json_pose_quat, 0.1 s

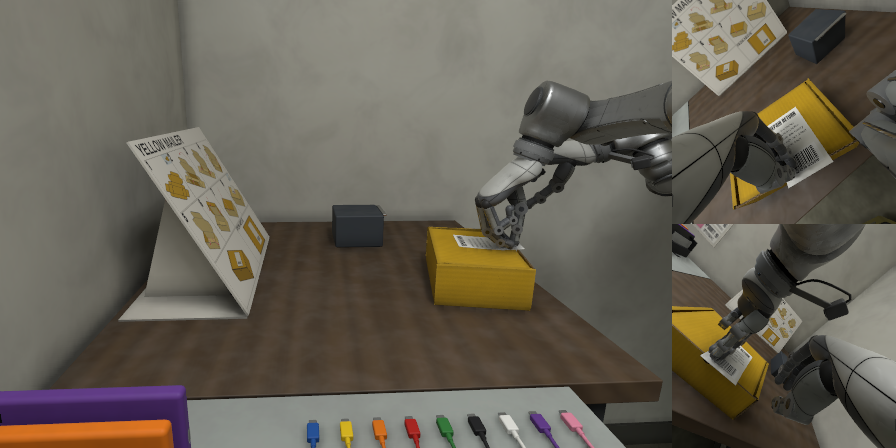R 518 -117 138, 42 -19 -89, 90 3 42, 17, tips 16 34 134, 26 67 135, 7 67 135, -11 43 72. L 569 -7 84, -30 -2 -95, -95 -3 30, 0, tips 17 -43 134, 26 -52 134, 7 -53 134, -11 -45 65. Base. Camera 799 795 315, 10 -96 -26, -99 -10 1
{"right": {"position": [0.518, -0.117, 0.138], "rotation": [0.224, 0.691, 0.682, 0.085], "gripper": 0.017, "thumb": [0.016, 0.034, 0.134], "index": [0.026, 0.067, 0.135], "middle": [0.007, 0.067, 0.135], "ring": [-0.011, 0.043, 0.072]}, "left": {"position": [0.569, -0.007, 0.084], "rotation": [0.113, 0.711, -0.686, -0.102], "gripper": 0.000, "thumb": [0.017, -0.043, 0.134], "index": [0.026, -0.052, 0.134], "middle": [0.007, -0.053, 0.134], "ring": [-0.011, -0.045, 0.065]}, "base": [0.000, 0.000, 0.000]}

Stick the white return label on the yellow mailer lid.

{"right": {"position": [0.519, -0.117, 0.138], "thumb": [0.015, 0.034, 0.134], "index": [0.025, 0.067, 0.135], "middle": [0.008, 0.067, 0.136], "ring": [-0.011, 0.043, 0.071]}, "left": {"position": [0.601, -0.003, 0.081], "rotation": [0.113, 0.711, -0.686, -0.107], "thumb": [0.018, -0.046, 0.133], "index": [0.027, -0.056, 0.135]}}
